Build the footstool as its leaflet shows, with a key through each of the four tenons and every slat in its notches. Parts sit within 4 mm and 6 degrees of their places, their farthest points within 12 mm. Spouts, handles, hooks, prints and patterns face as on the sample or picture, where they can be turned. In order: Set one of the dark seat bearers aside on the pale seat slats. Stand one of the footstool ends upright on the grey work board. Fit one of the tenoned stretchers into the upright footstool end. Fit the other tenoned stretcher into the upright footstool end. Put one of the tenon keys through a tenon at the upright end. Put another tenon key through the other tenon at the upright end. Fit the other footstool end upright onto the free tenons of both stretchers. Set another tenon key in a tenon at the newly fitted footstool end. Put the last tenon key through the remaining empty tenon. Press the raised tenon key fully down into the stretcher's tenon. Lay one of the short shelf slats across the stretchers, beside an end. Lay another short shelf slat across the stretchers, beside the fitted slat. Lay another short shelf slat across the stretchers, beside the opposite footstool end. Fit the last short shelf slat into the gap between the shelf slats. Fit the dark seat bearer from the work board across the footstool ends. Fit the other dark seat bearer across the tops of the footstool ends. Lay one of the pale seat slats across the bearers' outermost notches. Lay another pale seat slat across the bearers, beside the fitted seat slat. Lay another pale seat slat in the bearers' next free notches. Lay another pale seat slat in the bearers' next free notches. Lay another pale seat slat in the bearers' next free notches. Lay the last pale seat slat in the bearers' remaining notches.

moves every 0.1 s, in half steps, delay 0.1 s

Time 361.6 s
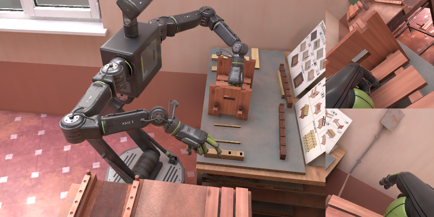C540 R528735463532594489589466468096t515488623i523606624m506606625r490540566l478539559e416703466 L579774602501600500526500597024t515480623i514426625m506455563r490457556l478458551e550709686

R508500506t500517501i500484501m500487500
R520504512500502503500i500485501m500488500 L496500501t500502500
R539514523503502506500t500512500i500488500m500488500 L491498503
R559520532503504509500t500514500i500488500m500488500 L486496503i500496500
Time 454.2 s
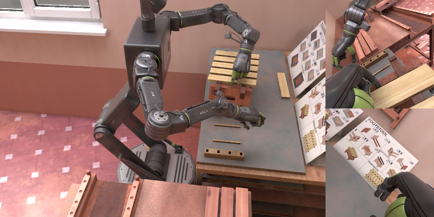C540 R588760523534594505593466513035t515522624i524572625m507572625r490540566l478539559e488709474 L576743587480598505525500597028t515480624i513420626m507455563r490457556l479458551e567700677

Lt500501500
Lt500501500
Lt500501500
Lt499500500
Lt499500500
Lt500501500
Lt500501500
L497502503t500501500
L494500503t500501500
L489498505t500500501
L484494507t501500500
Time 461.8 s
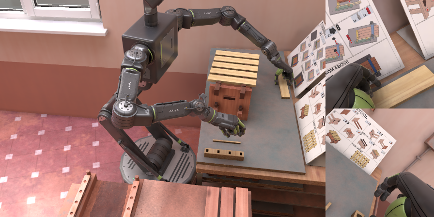C540 R566760511534594496593466489035t515522624i524572625m507572625r490540566l478539559e456709489 L659790639498598480401500513037t515489624i515417626m507457574r490459564l478460559e580713695

L499502501r500501501
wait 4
L497498500t499500500
L496498498
hold
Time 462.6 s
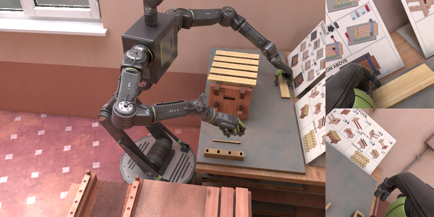C540 R565760511534594496593466489035t515522624i524572625m507572625r490540566l478539559e456709489 L659791639498598480401501513037t515489624i515417626m507457574r490460566l478461559e580714694

hold
hold
Lt500495500i500504500
hold
Li500505500
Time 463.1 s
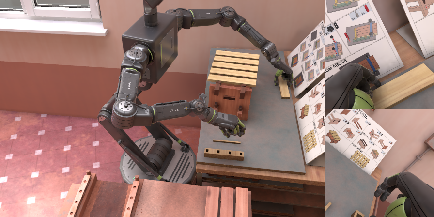C540 R565760511534594496593466489035t515522624i524572625m507572625r490540566l478539559e456709489 L658791638498598480401500513035t514488624i515420626m507457574r490460566l478461559e580714694

Lt500496500i500505500
Lt500496500i500506500
Lt500496500i500503500
Lt500496500i500500499
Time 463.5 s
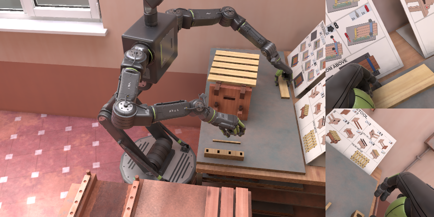C540 R565760511534594496593466489035t515522624i524572625m507572625r490540566l478539559e456709489 L658791638498598480401500513028t515484625i515425626m507457574r490460566l478461559e580713694

Lt500495500i500499500
hold
Lt500499500
Lt501495499i501506499m500500499
Lt501490498i501511498m500500497r500500497l501500498
Lt501486497i501513497
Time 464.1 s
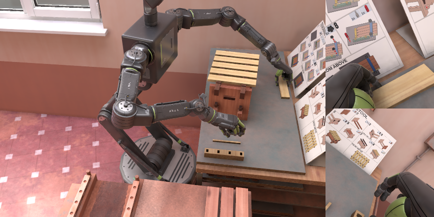C540 R566760511534594496593466489035t515522624i524572625m507572625r490540566l478539559e456709489 L658791638498598480401500513025t515481625i515426625m507457574r490460566l478461559e580713694

Lm500500497r500500497l501499497
L499496501t501486498i502512498m500500497r500500497
L499492501m500500497r500500497l500500498
L500482500m500500497r500500497l500500498
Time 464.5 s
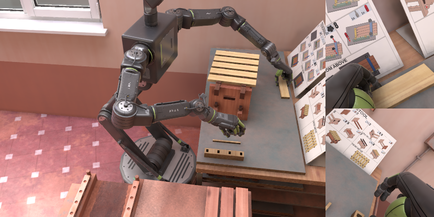C540 R566760511534594496593466489035t515522624i524572625m507572625r490540566l478539559e456709489 L658791639498598480401500513024t515480624i515426625m507457569r490460561l479460556e580714694

L500470500t500491499i500509499m500500497r500500497l500500498
L496456498499502501500t500495499i500506499m500500497l500499498
L489440494499504501500t500494499i500507499m500499498r500499499l500499498e497466514
L478428485500510500500t501492499i501508499m500499498
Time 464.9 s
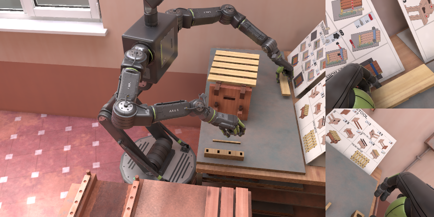C540 R566760511534594496593466489035t515522624i524572625m507572625r490540566l478539559e456709489 L658785638497598480401500513025t515481624i515426625m507456566r490460558l479459553e579711696

L467418477500518500500t501490498i501509498r499499499
L455412471500524500500t501489498i501510498m500499498r499499499l500500499
L450408465500528500500t501488498i501512498r500499499
L447410462500530500500t501487498i501513498r500499499
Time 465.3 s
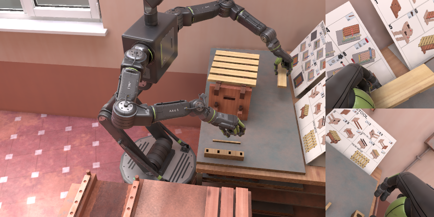C540 R566760511534594496593466489035t515522624i524572625m507572625r490540566l478539559e456709489 L651767633495598480404500527025t515480624i515426625m507455563r490459557l478459552e578703702

L446410461500530500500r500499499l500499499e493464510
L447410462500530500500r500499499e494464506
L446408461500530500500e497470500
L444412459499532501500e499472496
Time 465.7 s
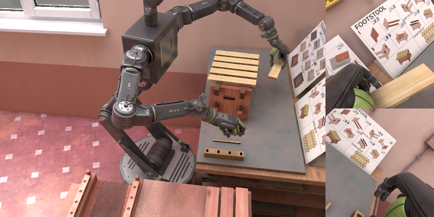C540 R566760511534594496593466489035t515522624i524572625m507572625r490540566l478539559e456709489 L639748624491598482412501548025t515480624i515426625m507455563r490457556l478458551e576696705

L443422461500532503500
L440434458501534501500
L437450455500534500500
L436468453500536500500
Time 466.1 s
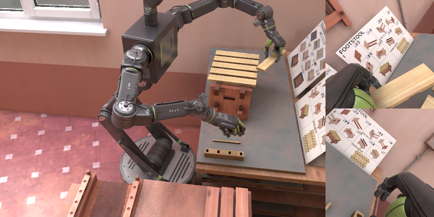C540 R565760511534594496593466489035t515522624i524572625m507572625r490540566l478539559e456709489 L626732615486598486427500568025t515480624i515426625m507455563r490457556l478458551e575690704

L435482452500538500500
L435492452499538501500
L433498453499536501500e510498473
L433500453500536500500
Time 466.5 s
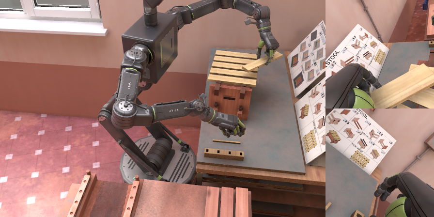C540 R566760511534594496593466489035t515522624i524572625m507572625r490540566l478539559e456709489 L612729604482598490449500586025t515480624i515426625m507455563r490457556l478458551e577690699

L432498452500536500500
L432500452500538503500
L435500452499538501500
L435502452500536500500e512500455
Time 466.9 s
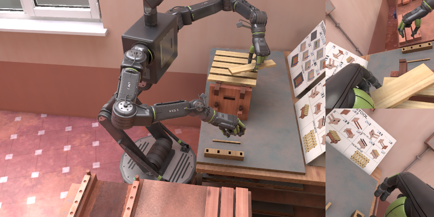C540 R565760511534594496593466489035t515522624i524572625m507572625r490540566l478539559e456709489 L598730593480598495475500597025t515480624i515426625m507455563r490457556l478458551e580690692

L432502452500536500500
L432506452500538500500
L433512453499538501500
L437520458499534501500
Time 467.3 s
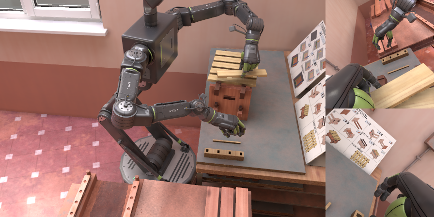C540 R565760511534594496593466489035t515522624i524572625m507572625r490540566l478539559e456709489 L583731582480598501503499600025t515480624i515426625m507455563r490457556l478458551e583691681

L444526462500530500500
L457528472500524500500e504514458
L472524482499514501500e502512473
L485514493499506501500e500506486
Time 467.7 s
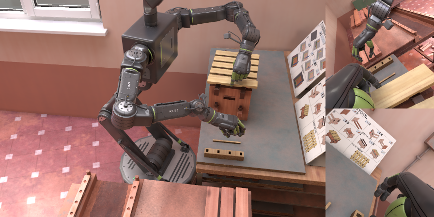C540 R565760510534594496593466489035t515522624i524572625m507572625r490540566l478539559e456709489 L572737574480598506524499597025t515480624i515426625m507455563r490457556l478458551e584695669

Le500504494
Lt500487497
L498496504499500499500
hold
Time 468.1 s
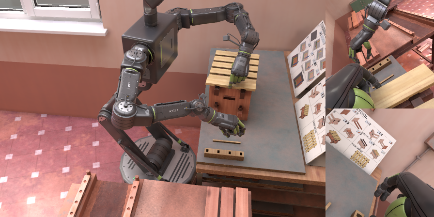C540 R565760511534594496593466489035t515522624i524572625m507572625r490540566l478539559e456709489 L571739573480598506525500597025t515480624i515426625m507455563r490457556l478458551e584696668

L500498503
hold
hold
L501498504
hold
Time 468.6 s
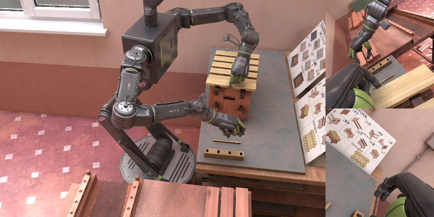C540 R565760510534594496593466489035t515522624i524572625m507572625r490540566l478539559e456709489 L571739573480598505525500597025t514480624i515426625m507455563r490457556l478458551e584696668

hold
hold
L498500504
L497502503
L497508503
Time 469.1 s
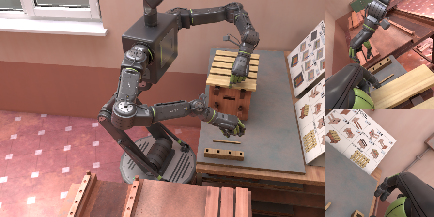C540 R565760510534594496593466489035t515522624i524572625m507572625r490540566l478539559e456709489 L572739573480598505525500597025t514480624i515426625m507455563r490457556l478458551e584696668

L497510503497502500500
L498510504
L498508504
L498508504
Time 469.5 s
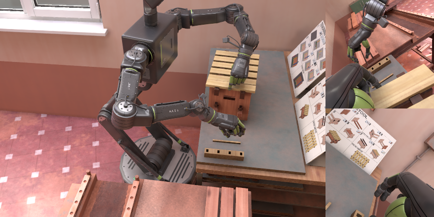C540 R565760510534594496593466489035t515522624i524572625m507572625r490540566l478539559e456709489 L571742574480598505526501596025t514480624i515426625m507455563r490457556l478458551e584698669

L500508503
L500508503
hold
L498502504
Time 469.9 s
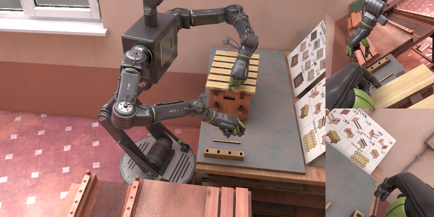C540 R565760510534594496593466489035t515522624i524572625m507572625r490540566l478539559e456709489 L571743573480598505526501596024t514479624i514426625m507455563r490457556l478458551e585699669

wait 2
Lt500501500i499494500l501500500
Lt500501500
Lt500501500i499494500
Lt500501500i499494500
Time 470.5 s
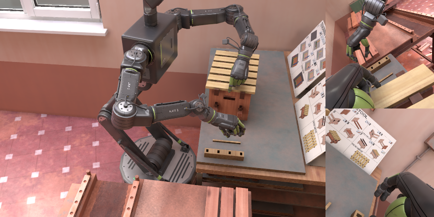C540 R565760511534594496593466489035t515522624i524572625m507572625r490540566l478539559e456709489 L571743573480598505526501596026t514479624i514421625m507455563r490457556l478458551e585699669

Lt500501500i499494500
Lt500501500i500497500
Lt500501500i500499500
Lt500501500
Lt500501500
Lt500501500
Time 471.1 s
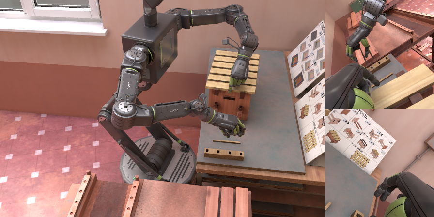C540 R565760511534594496593466489035t515522624i524572625m507572625r490540566l478539559e456709489 L571743573480598505526501596029t515479624i513415626m507455563r490457556l478458551e585699669

Lt500501500
Lt500500501
Lt500500501
Lt500500499
L496500504t500500499
L490498504
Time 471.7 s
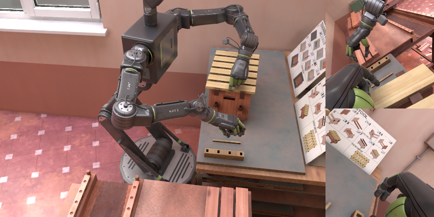C540 R565760511534594496593466489035t515522624i524572625m507572625r490540566l478539559e456709489 L571743573480598505526500596029t514479624i513415626m507455563r490457556l478458551e585699669

L486494505
L483488508t502500501
L480482508
L481472512500500500500
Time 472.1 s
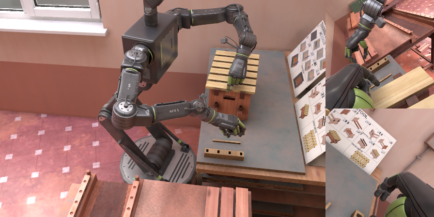C540 R566760510534594496593466489035t515522624i524572625m507572625r490540566l478539559e456709489 L569742574480598505526501596030t513480624i513415626m507455563r490457556l478458551e585698669

L484460518
L484452532i502500500e495470527
L479446548i502499500
L476442565i502499500
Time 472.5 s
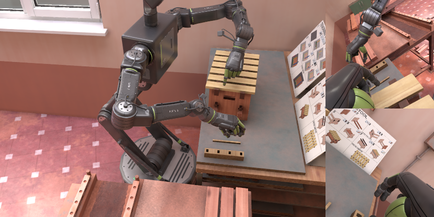C540 R565761510534594496593466488035t515522624i524572625m507572625r490540566l478539559e456709489 L565734579480598505526500596029t514479624i514415626m507455563r490457556l478458551e584693673

L472444574i502499500
L471450580i502500500
L471454583500500500500i503500500
L471462577
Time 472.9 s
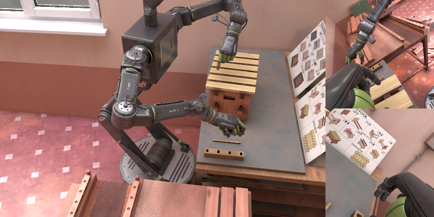C540 R565760511534594496593466489035t515522624i524572625m507572625r490540566l478539559e456709489 L559722595480598504526501596030t515479624i517414626m507455563r490457556l478458551e581689687

L474472569i502500500e476490562
L482482551i502500500
L488488531i502500500
L493494515
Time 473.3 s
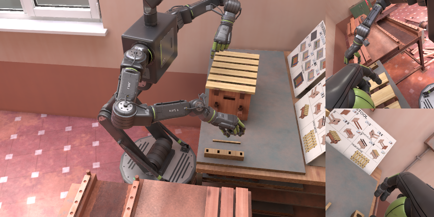C540 R565760511534594496593466489035t515522624i524572625m507572625r490540566l478539559e456709489 L555717608481598504526501597030t515479624i520415626m507455563r490457556l478458551e576687701

hold
hold
hold
hold
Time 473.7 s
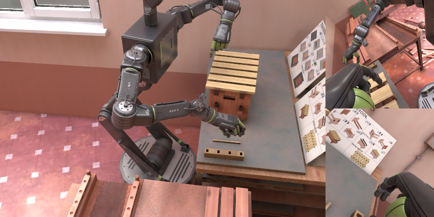C540 R566760511534594496593466489035t515522624i524572625m507572625r490540566l478539559e456709489 L554716609480598504526501596030t515479624i521415626m507455563r490457556l478458551e575687702

hold
hold
hold
hold
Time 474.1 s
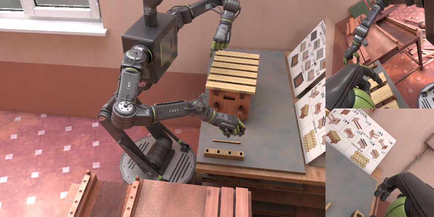C540 R565760511534594496593466489035t515522624i524572625m507572625r490540566l478539559e456709489 L554716609480598504526501596030t515479624i521415626m507455563r490457556l478458551e575687702

done
